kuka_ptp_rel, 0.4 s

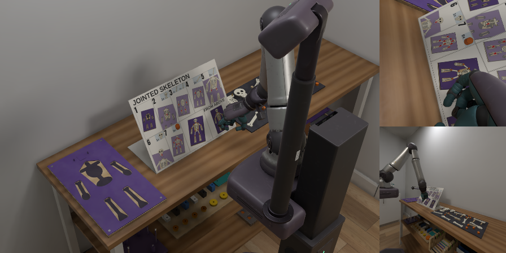R joints 31 36 -8 125 79 43 -159, 391 -112 96, 7 -5 -100, 66 75 1, 13, tips 17 27 107, 17 67 108, 6 44 74, -10 40 66, -21 39 60. Torso joints 736. Base. Camera -571 927 1364, 57 -49 -66, -65 -76 0

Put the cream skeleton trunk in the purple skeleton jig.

PTP_REL {A1 4.98, A2 9.07, A3 -3.60, A4 -19.95, A5 -15.78, A6 13.74, A7 -0.56}
GRIP(13.1)
